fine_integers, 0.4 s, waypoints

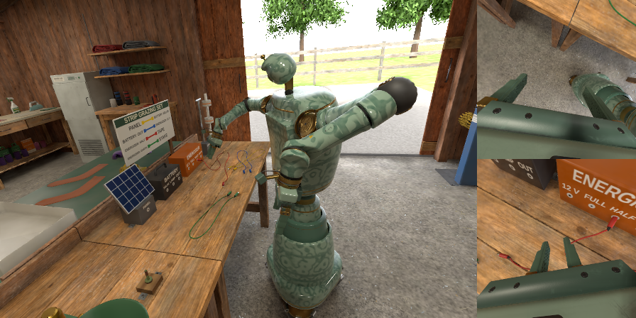R 448 -348 112, 47 11 -87, 23 -97 1, 28. L 317 455 198, 23 -8 -97, -30 -95 1, 110. Base. Camera 532 1038 669, -17 -90 -40, -97 22 -9
44840,-34789,11241,-29697,-3527,-7698,2786,31669,45544,19796,30370,-4637,3794,11000,0,0,0

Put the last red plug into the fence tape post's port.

43047,-27879,11015,-27111,-9806,-7028,2786,31654,45544,19801,30368,-4636,3802,11000,4,5,3
